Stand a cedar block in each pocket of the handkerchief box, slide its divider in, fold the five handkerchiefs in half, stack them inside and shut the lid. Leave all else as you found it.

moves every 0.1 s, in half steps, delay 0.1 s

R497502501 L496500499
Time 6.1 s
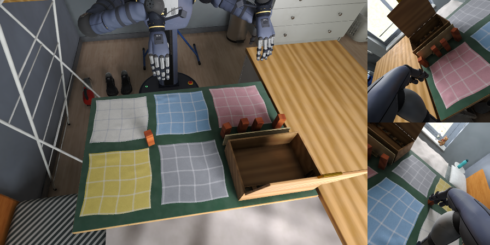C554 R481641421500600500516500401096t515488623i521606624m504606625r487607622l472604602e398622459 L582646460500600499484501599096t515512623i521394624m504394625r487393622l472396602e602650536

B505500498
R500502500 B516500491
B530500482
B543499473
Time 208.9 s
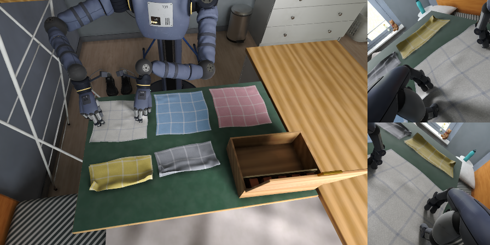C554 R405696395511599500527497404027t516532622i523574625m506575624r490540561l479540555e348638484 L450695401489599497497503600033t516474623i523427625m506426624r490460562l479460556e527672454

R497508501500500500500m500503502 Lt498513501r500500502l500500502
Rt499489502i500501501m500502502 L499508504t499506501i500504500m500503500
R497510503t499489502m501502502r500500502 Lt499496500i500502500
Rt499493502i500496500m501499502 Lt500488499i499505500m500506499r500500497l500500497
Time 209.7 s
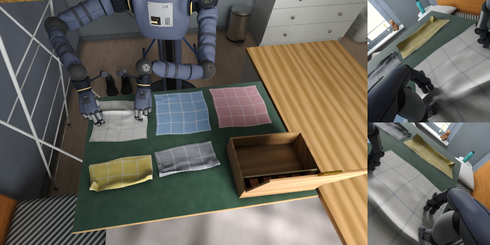C554 R405695395511599499527496404031t516526624i524571625m506573625r490541565l479539559e348638484 L450696401489599497497503600019t516466622i523432624m507432623r490460563l479461557e527673454

R498508499500500500500t501515496r500500497l501500497 L498504499t499500501i500502500m500503501r500500497
R498506499t500504500i500498500m500497500r500500497 Lt499505503i500499501m500501502r500500497l500500498
Rt499496502i500501501m500499501l500500498 Lt499507503l500500498
Rt499493503i500502501m500500502r500500497l500500498 Lt499506502r500499498
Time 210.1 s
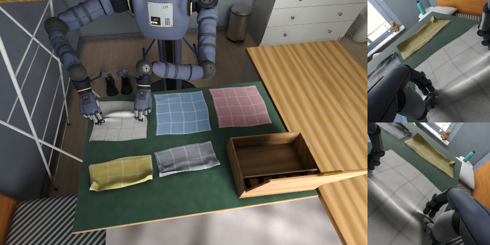C554 R405696395511599499527496404008t517542620i523564624m506565622r490540561l479539555e348638484 L450696400489599496497504600009t516459621i523436624m506436623r491460560l479460554e527673454

Rt499494502l500501498 Ll500499499
Rt499496502r499501498 Lt500504501r499498501l500499501
Rl500501500 Ll500500501
Ri501500500r499501500 Li501500501m500499501r500500502l500501502
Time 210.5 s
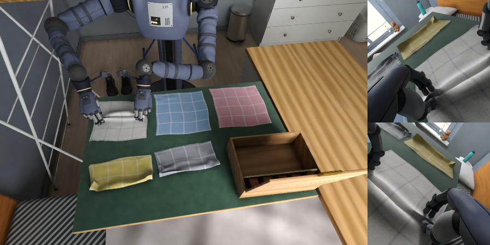C554 R405696395511599499527496404013t516537622i523566625m506564623r490541559l479540553e348638484 L450696400489599496497504600012t516462622i523435624m506436624r490459558l479459553e527673454

Rt499496501r500501502l500500501 Lt500505502r500500502
Rt500499500i500498500m500499500r500500502l500500502 Lt500502501i500501500m500500501r500501502l501501502
Rt500505498i499495499m500496499 Lt500495499i499505499m500503500r500500501l501500501
Rt501512495i499492498m500493498r500500499l500500499 Lt501488496i499508498m500507498r500499499l500499499
Rt501512495r500501497 Lt501487495i499508498m500508498r500500497l500499498
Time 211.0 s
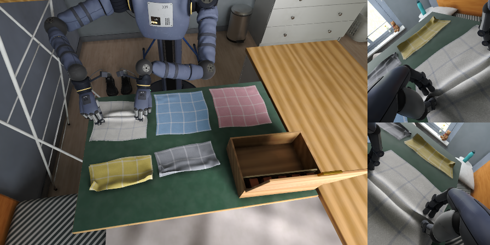C554 R405696395511599499527496404009t516539622i523562624m506564623r490541560l478540555e348638484 L450696400489599496497504600009t516461622i523438624m506437624r490459561l479460556e527673454

Rt501509497i500496499m499494499l501501498 Lt501490496r500500497
Ri500497499m499496499r500501498l501501498 Li499505499m500505499r500499497l500499498
Rr500501498 Lr500499498l500499498
Rt500505498i499496499m500495499 Lt501492497m500505498l500499498
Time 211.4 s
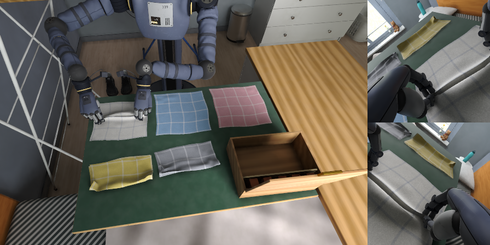C554 R405696395511599499527496404000t517547619i523559623m506560623r490542557l479541552e348638484 L450696400489599496497504600000t516455620i523441624m506441623r490458558l478459553e527673454

Rl500500499 Li500505498m500506498r499499498
Ri499495499 Lt501491497i500506498
R497500501t500506498 L497500501
R497494501m500495499 L497494501m499506498
R498486499i500495499 L497488501t501491496
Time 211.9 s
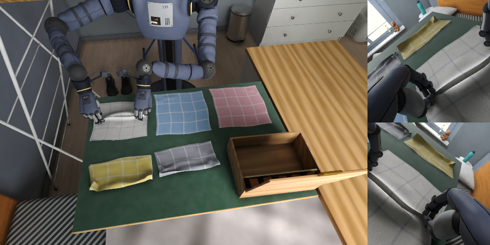C554 R405696395511599499527496404000t516546620i523559624m506559623r490543556l478541551e348638484 L450696400489599496497504600000t516455621i523441624m507441624r490457556l478458551e527673454

R499480497t501507497i500494498m500495498 L498482499i499507498m499507498
R501476498m499495498 L500478500501500498500t501493498i499505499m500504499
R501474498t500508497i499494498 L500474500t500499500i499502500m500501500l500500499
R500470500 L500470500t500501501i499501500
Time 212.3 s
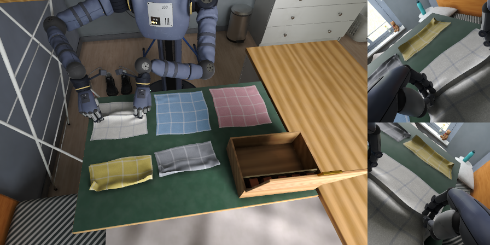C554 R405692395511599500527497404000t517546620i523559624m506557623r490543556l478541551e348637484 L450692400490599497497503600000t516455621i524443624m506444623r490457556l478458551e527671453

R500466500 L499468502t500500501m500501500
R499458502m500496498 L499462502502502501500t500499500i500502499
R499452502t500508497i499493498 L499454504
R499448502501498503500 L498448506501504498500i500502500e502462477
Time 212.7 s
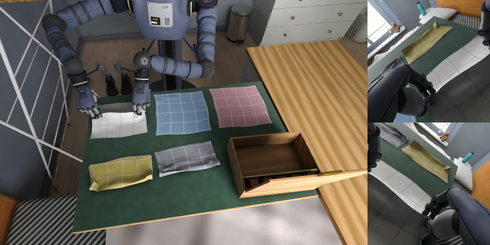C554 R405685395511599500527497404000t517547620i523559624m505557623r490543556l478541551e347634485 L450685401490599497498503600000t516456622i523442624m506444624r489457556l478458550e525668451

R499448502 L498446506501504498500e508448471
R501446503502498501500m500495499 L501446504501504498500t500497499i500503499m500502499e510444472
R501448504502498501500 L501448504503504499500t500498499i500502499e509446475
R499452504 L500452506503504499500m500501500e510446478
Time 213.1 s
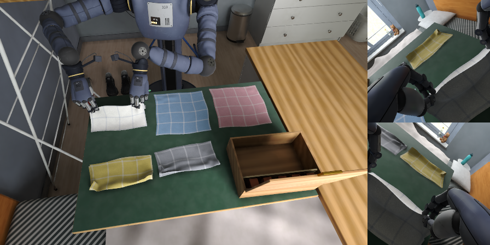C554 R405674396510600501528498404000t517547621i523559624m505556623r490543556l478541551e347630484 L450674402491600498501502600000t516456622i523443625m506444624r489457556l478458550e526659446

R499456502499498502500t500509497i499492498m500495498 L498456506501504498500e509450482
R499464502t500509496 L499464504500504500500e509458486
R499472502500498500500t500510496 L499472502e503468491
Ri499491497m500494498 Le504482495
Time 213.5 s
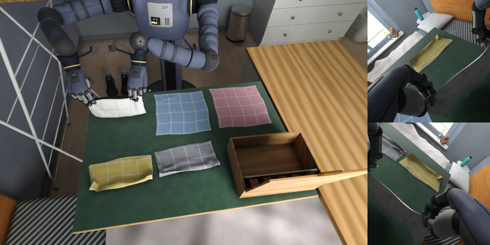C554 R405665396509600501529498404000t517547621i523558625m505556624r490543556l478541551e347626484 L450665403492600499503502600000t516456622i524443624m506444624r489457556l478458550e528649442

R500496500 L499496502
Rm500494497 L500500500
Rt500511495
R498500499
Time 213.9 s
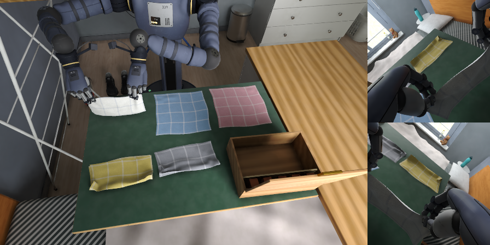C554 R405663397509600501530498405000t518546621i524558625m505555624r490543556l478541551e347626484 L450663403491600499504501600000t516456622i524443624m506444624r489457556l478458550e529646442

hold
hold
R499506496 L499506496
R501514492 L501512492e507494498
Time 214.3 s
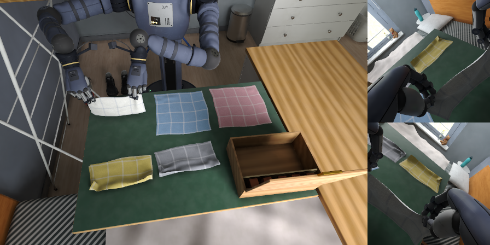C554 R405663396509600501530498405000t518546621i524558625m505554623r490543556l478541551e347626484 L450663403491600499504501600000t516456622i524443624m506444624r489457556l478458550e529646442

R502520488 L502518488e511490498
R503522486498500499500 L501520485498500499500e513492498
R503524484 L501524485
R502526484498500499500 L503524484498500499500
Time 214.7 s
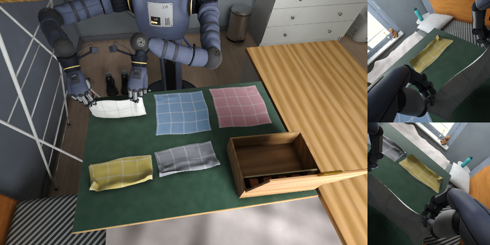C554 R406666394509600500530498405000t518546621i524558625m505554623r490543556l478541551e348627483 L450666401491600498504502600000t516456622i524443624m506444624r489457556l478458550e531645441

R503524480 L503524480498500499500
R504524478496500499500 L502524475496500501500
R503526473 L503526473496500501500
R504528472496502499500 L505528474496500501500
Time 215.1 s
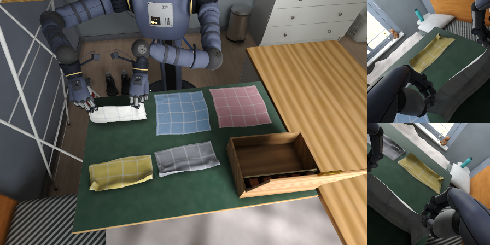C554 R407671390510600499530496405000t518546621i524558625m505554623r490543556l478541551e350629480 L451671397492600496504504600000t516456622i524443624m506444624r489457556l478458550e532647442

R504528470494502498500 L504528470496500501500
R502528469494502498500 L505528468494500500500
R504528470494502498500 L505526468494500500500
R506524470492502499500 L506526472494500500500
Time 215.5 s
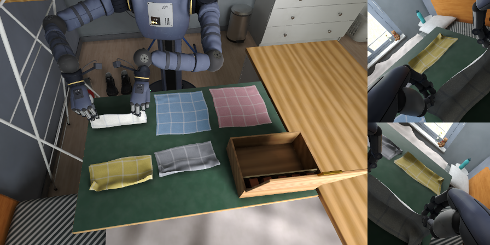C554 R408677384511599496529493404000t518546621i524558625m505554623r490543556l478541551e353632477 L452677390492599493504507600000t516456622i524443624m506444624r489457556l478458550e533650443

R506524470492502499500 L507524473493500502500
R506524470492502497500 L506526470493500502500
R504526470492502497500 L507526468491500501500
R504526470492500499500 L506526470491500501500
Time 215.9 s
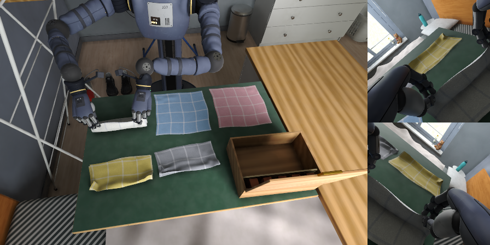C554 R409682377512599491527488405000t518546621i524558625m505554623r490543556l478541551e356636474 L454683384491599489504512599000t516456622i524443624m506444624r489457556l478458550e533652444

R504524470492500499500 L506524470491500501500e504504501
R506522472492502497500 L506522472492500499500
R504518478492502497500 L506516477494500500500
R504512482 L503514484496500501500
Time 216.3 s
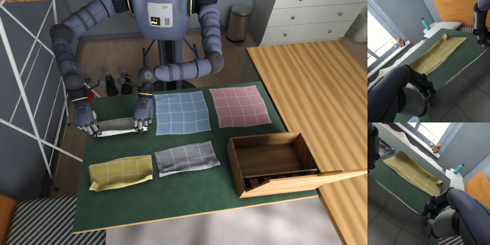C554 R410688371513598485526482405000t518546621i524558625m505554623r490543556l478541551e359639471 L455688377491598482504518598000t516456622i524443624m506444624r489457556l478458550e534653444

R501506490
R501502498498500499500 L501502498
hold
R499500502
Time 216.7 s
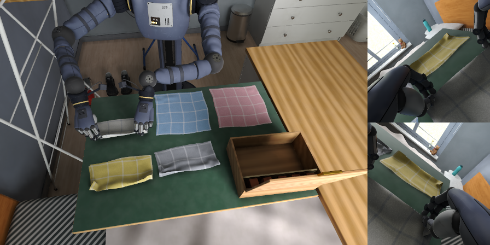C554 R411689368514598483526480406000t518546621i524558625m505554623r490543556l478541551e361641470 L455690375491598481504520598000t516456622i524443624m506444624r489457556l478458550e534654445

hold
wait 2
L502498501
hold
hold
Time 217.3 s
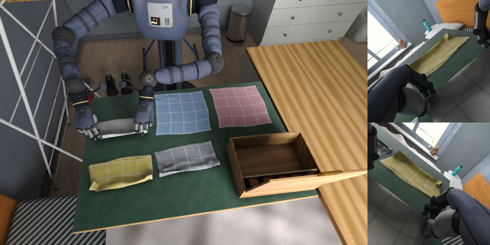C554 R411690368514597482526479406000t518546621i524558625m505554623r490543556l478541551e361641470 L455690375491598481504520598000t516456622i524443624m506444624r489457556l478458550e534654445

hold
Rt499509496i498493497m500497498 Lt500499500i500501500m500500499r500500501l501500501
Rt498498500i499499499m501503500r500500503l500499501 Lt499506501i500497500m500496500r500501504l501502502
Rt497485502i499506500m501510501r500499504l501498505 Lt499514502i500492501m500491501r501502508l501502507
Rt497481503i500508501m501511502r500498508l501498508 Lt499516502i500491501m500490502r500502505l501502506
Rt498482503i500508501m500509502
Rt500491501 Lr500500502l500500502
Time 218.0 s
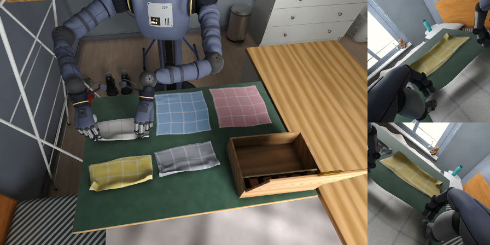C554 R411690368514597482526479406012t515535623i523562625m506562624r490542561l479539555e361641470 L456690375491598480504520598016t515467624i524437625m506436625r490459562l479461556e534654445

Rt500497500i500501500r500500502 Lr500500502l500500502
Rl500500501
Lr500500502
Ll501500501
Rr500499501 Lr500500502
hold
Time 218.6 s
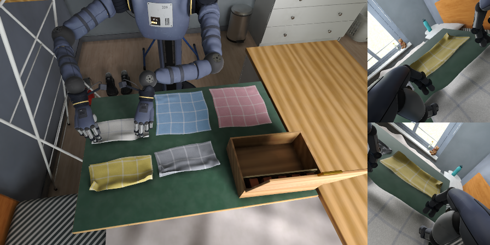C554 R411690368514597482526479406025t515527624i524566625m506566625r490540566l479539560e361641470 L456690375491598481504520598024t515473624i524434625m506434625r490459566l479461559e534654445

hold
R500490500502500501500t500491501i500509500m500509500 L500488500t500508500i500491500m500492500
R500478500t500490501i500510500m500510500 L500478500t500510500i500489500m500490500
R503468499502500501500t500491500i500509500m500509500 L500468500502500501500t500509500
R502464501502500501500t500499500i500501500m500501500 L499466502504500499500t500502500i500499500m500498500
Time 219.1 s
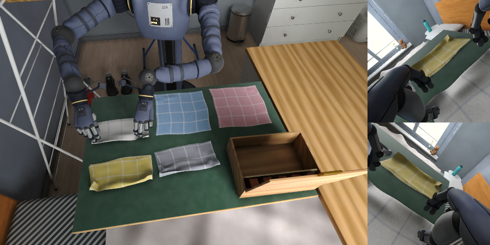C554 R411687368514598483526480406040t515519625i524574626m506575626r490540566l479539560e361640470 L455687375491598481504520598040t515480624i524425625m506426625r490459566l479461560e534653444

R502462505504500501500t500493500i500507500m500507500 L502464507504500499500t500508500i500493500m500493500
R504466514506500502500t500488500i500512500m500512500 L505464515506498500500t500512500i500488500m500488500
R506464525508500501500 L508464524508496501500
R508462532510500501500 L512462532508496501500
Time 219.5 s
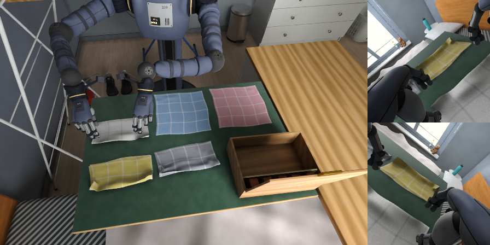C554 R411679370513598486526483405059t515510625i524584626m506584626r490540566l479539560e360636470 L456679377491598485503516599059t515490624i524416626m506416626r490459566l479461560e534650443

R508462537510500501500 L513464536510496501500e516482497
R510468538510500501500 L513466536510496501500
R508474532510500501500 L512472532508496501500
R506480525508500501500 L510480527508498501500
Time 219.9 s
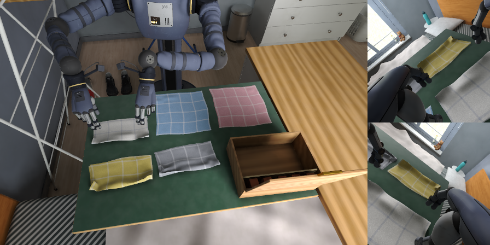C554 R413672378512599493526490404067t515506624i524588626m506588626r490540566l479539560e357631472 L459672385490599491500509600067t515494624i524412625m506412625r490459566l479461560e537647443

R504488512 L505488515
R501496504
R500500500
hold
R504500501 L502500501
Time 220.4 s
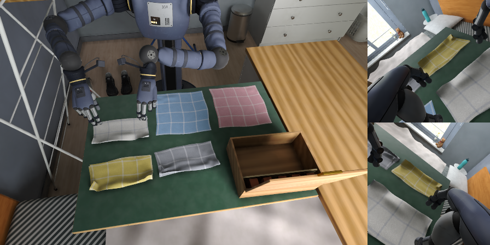C554 R413670381512599496526493404067t515506624i524588626m506588626r490540566l479539560e356630473 L460670388490599494499506600067t515494624i524412625m506412625r490459566l479461560e538646442

R517502506 L517502506
R533504514 L534504512
R550504520502500501500 L551504518500498500500
R560504523e514492486 L560504523502498501500
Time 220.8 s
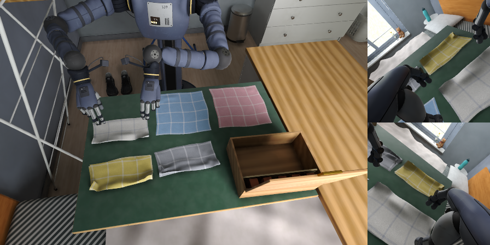C554 R418670382512599496526493404067t515506624i524588626m506588626r490540566l479539560e357630472 L464670389490599493499507600067t515494624i524412625m506412625r490459566l479461560e541647443

R567506526 L565506525
R570506529 L571506527e570502523
R576506531 L577508529503500499500
R580508532502500501500 L580508531
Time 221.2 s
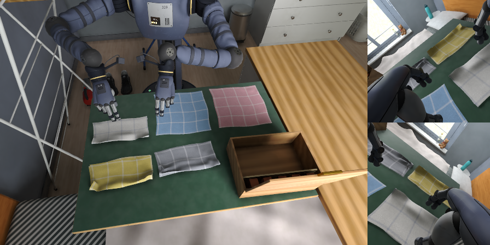C554 R432672388512599497526494404067t515506624i524588626m506588626r490540566l479539560e360629469 L478671395490599494498506600067t515494624i524412625m506412625r490459566l479461560e555649447

R582510533 L580508531
R580508531 L580508531503498499500
R578510532502498501500 L579510530
R574512530 L575510527
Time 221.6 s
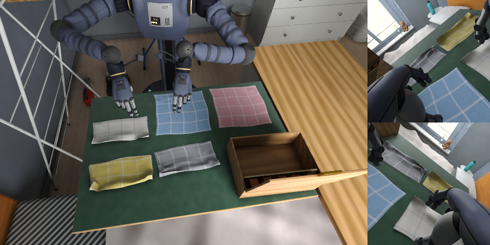C554 R449674395511599498526495404067t515506624i524588626m506588626r490540566l479539560e367630463 L496673402490599495497505600067t515494624i524412625m506412625r490459566l479461560e571650456

R571512527503500499500 L569512527502500501500
R563512525 L563512525e557490550
R554514521 L554514521503500499500e549484543
R546518520502500501500 L545516518
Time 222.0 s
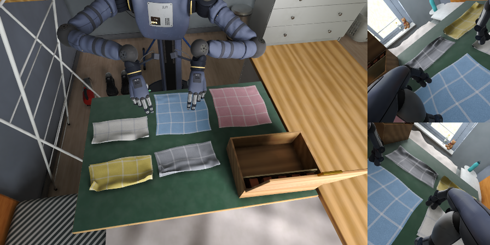C554 R464676401511599499526496404067t515506624i524588626m506588626r490540566l479539560e376631458 L510676407490599496497504600067t515494624i524412625m506412625r490459566l479461560e584649467

R539522516 L537522515502500501500
R535528515 L533530514502500501500
R531536513502500501500 L530538511
R526542511 L526542509502500501500
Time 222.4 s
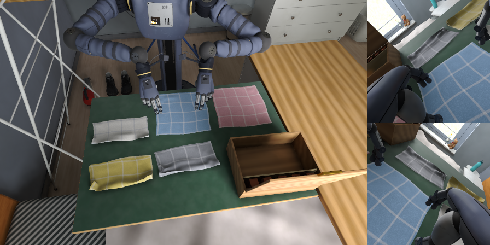C554 R472681405511599500526497404067t515506624i524588626m506588626r490540566l479539560e382633455 L518681411490599497497503600067t515494624i524412625m506412625r490459566l479461560e592647475

R519544507 L520542509
R513540505 L514540507
R508536503 L505536504
R502532501 L502532501
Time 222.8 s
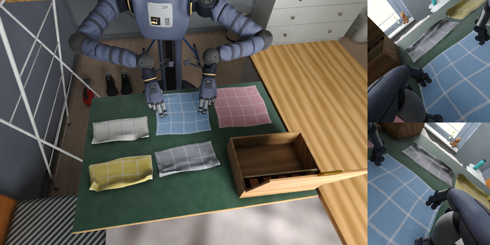C554 R476690406511599501526498404067t515506624i524588626m506588626r490540566l479539560e386638454 L522690412490599498497502600067t515494624i524412625m506412625r490459566l479461560e595648481

R500526500 L500526500
R497520501 L500520500
R497510501 L500510500
hold
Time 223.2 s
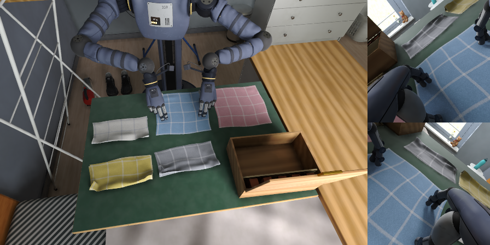C554 R476695406511599501526498404067t515506624i524588626m506588625r490540566l479539560e387641455 L522695412490599498497502600067t515494624i524412625m506412625r490459566l479461560e595650482

R500504500 L500502500
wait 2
R500506500 L500504500
Lt500501500m501500500
L500506500
R499508502 Lt500499500
Rt501508500i500497500m500496500r500500499l500500499 Lt500493500i500502500m500502500r500500499
Rt501516499i500493500m500492499r500500497l500500497 Lt501488500i500505500m500505500r500500497l500500498
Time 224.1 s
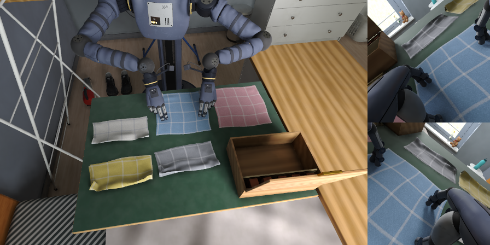C554 R476695406511599500526498404067t515506624i524588626m506588625r490540566l479539560e387641455 L522695412490599498497502600067t515494624i524412625m507412625r490459566l479461560e595650482

Rt501522498i499490499m500489498l501500497 L498508499t501481499i499508500m499509499
Rt501522498i499490500m500488499r500500497 Lt501477498i499509500m499511499r500500497l501500497
R499508496t501521497i499490499m500490499r500500497l501501497 Lt502477497i499509499m500509498r500500497
Rt500497500i501500500m500502501r500500503l500500503 L502506494t502478497i500509499m500508499l501500497
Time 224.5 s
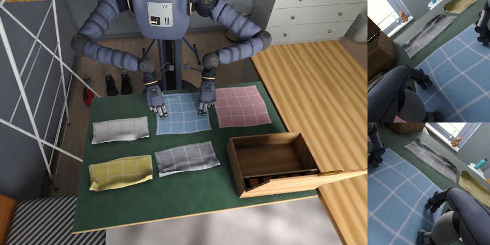C554 R476695407511599501526498404040t515522623i523577625m506577624r490540563l479539557e387641455 L522695413490599498497502600047t515483624i523421625m506422624r490459563l479461557e595650482

R499508496t499489501i501504500r500500502l500500502 L502506494t500506501i501499500m500498501r500500502l500500502
Rt499486502i501503500m500504502 Lt499511502i501498501m500498502r500501503l500500502
R499508502500500500500t499487502m500503502r500501501l500500501 L500506500t499516502m500496502l500501503
R499508502t499493502i500497501m500499502 L499508502t499512501i500502500m500501501r500500502l500500502
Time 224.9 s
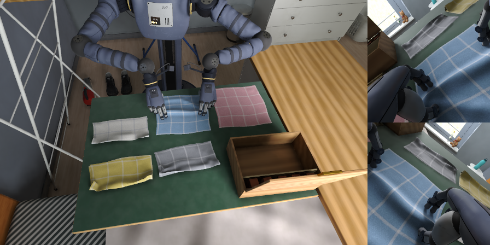C554 R476695406511599500526497404040t516522623i524578625m506576624r490540565l479539558e387641455 L522695412490599498497502600038t516476624i524423625m506424625r490460564l479461558e595650482

Rt500504500i500497500m500499500 Lt499511501
Rt500512498i499494499m500495499r500500497l500500498 Lt499505501i500504500m500503501
R499510504500500500500t501520495i499490498m500491497 L499510504500500500500t500495500i500503500m500503500
R497508501l501500497 Lt500487498i500506499m500506498r500500497l500500498
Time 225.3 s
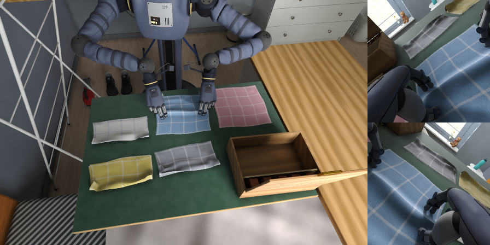C554 R476695407511599500526497404034t516524624i523573625m506574624r491540564l479539558e387641455 L522695412490599497497503600039t516479624i524426625m506425626r490460566l479461559e595650482

R499506497t501516496i500494499m500493498r500500497l501501497 Lt501479495i499509498m500510497
Rt500507499i500496500m500495500 Li499509498m500509497r500500497l501500497
Rt498484505i501504502m500503504r500500502l499500503 Lt502483496i499507499m500506499r500500497l501499497
R500500500t498482505m500505504r500499503l500499505 L500500500t500495499i500503500
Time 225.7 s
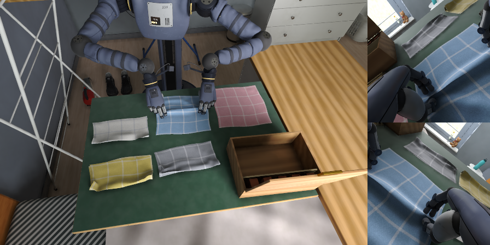C554 R476696406511599500526497404008t517542620i523565624m506566622r491540561l479540555e387642455 L522696412490599497497503600011t516461620i523436624m506434622r490460563l479461557e595651482

Rm500507504 Li500502500m500503501r500500497l500500498
Rt499489502m500508503r499500502 Lt500500501i500502500m500504500r500500497l500500498
Rt500491501 Lt500498500i500503500m500504500l500500498
Rt500491501m500508503 Lt500497500i500503500r500499498l500499498
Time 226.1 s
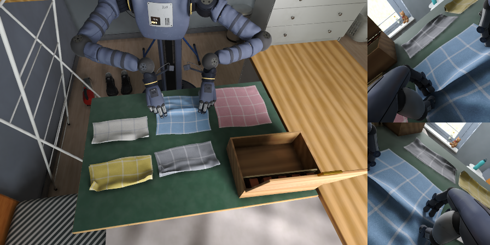C554 R476695406511599500526497404026t515528624i524570626m506568625r490540565l479539560e387642455 L522696413490599497497503600005t516459620i523439624m506438623r490460559l479460554e595651482

Rt500491501r500501501 Lt500498500m500502500r500499498l500499498
Rm500508502 L501504498t499503502i500500501m500500501
R499508497r500500501 L499506497t499506502i501498501m500499501r499499499l500499499
Rt499496501 L498508499t499507503m500498502r499498500l500499500
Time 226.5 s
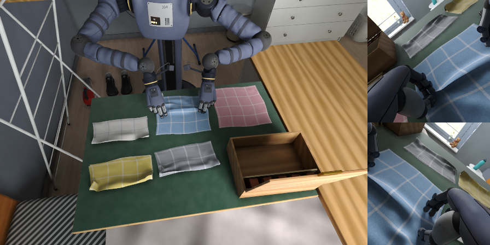C554 R476695406511599500526497404032t516522624i524570626m506569626r490540566l479539560e387641455 L522696412490599497497503600002t516458621i523441624m506441623r490459557l479459552e595651482

Rm501507502 Lr500499502l500500502
Lt500505502r500500503l501501503
L500508500r500501504l501501503
Rt498498500m500505501 Lr500501503l501501503
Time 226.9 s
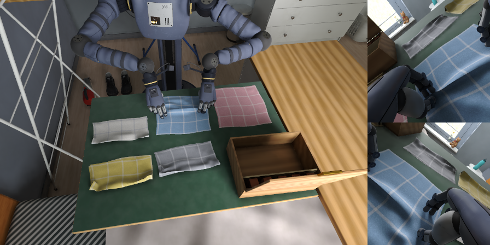C554 R476695406511599500526497404034t516522625i524570626m507572626r490540566l479539560e387641455 L522696412490599496497503600004t516459622i523439624m506441623r490458559l479459554e595651482

R500506500m500504501 Lt500500501i500502500m500499501r500501503
R500500500 L500506500t501494498i499505499m500502500r499500500l500501500
R500492500t498498500 Lt501488495i499508497m500505498r500499498l500500498
R500484500502498501500t499500500 L500504500t501487495i499507498m500506498r500500497
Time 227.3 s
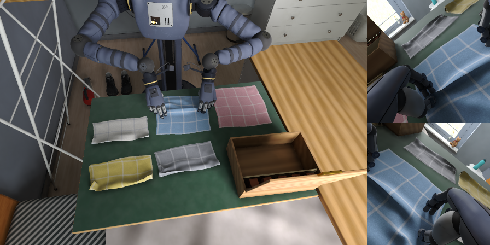C554 R476695406511599500526497404036t514521625i524570626m506573626r490540566l479539560e387641455 L522696412490599497497503600000t516457622i523442624m506442623r490459562l479460556e595651482

R500482500t501503500m500498499 Lt501490496r500499497l501499498
R500484500t501501500i500503500m500498499 Lr500499497l500499498
R500488500t501492500i500511500m500506499 Lt501490496i499506498m500505499l500499498
R500492500502500501500t500487500i500514500m500511500 Lt501489496r500499498
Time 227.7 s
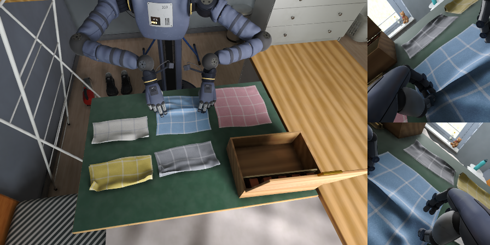C554 R476692406511599501527498404036t515522625i524571626m506573626r490540566l479539560e386639455 L522696412490599497497503600000t516456621i523443624m506444623r490458558l479459553e595651482

R499496502m500510500 Li499507498l500499499
R500496500m500505499 Lr500499499l500499499
Lt501488495m499505498
R500498500 Lm499506498
